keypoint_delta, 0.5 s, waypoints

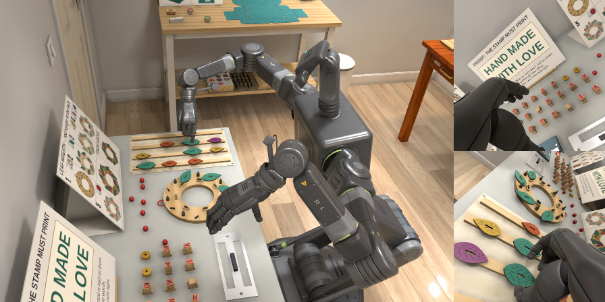R -101 1033 1399, 0 100 -2, 6 -2 -100, 29, tips 15 16 124, 15 78 125, 7 43 74, -10 41 66, -21 39 60. L 46 789 733, -2 100 0, 98 2 17, 96, tips 15 12 123, 21 -106 124, 4 -106 125, -13 -107 122, -28 -104 102. Base. Camera 1898, 2 62 78, 100 -3 0

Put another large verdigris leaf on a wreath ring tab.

R500524500501501504501501495t500500500m500500499r500500500l500500500 L500500500500500500500500500 B500500500
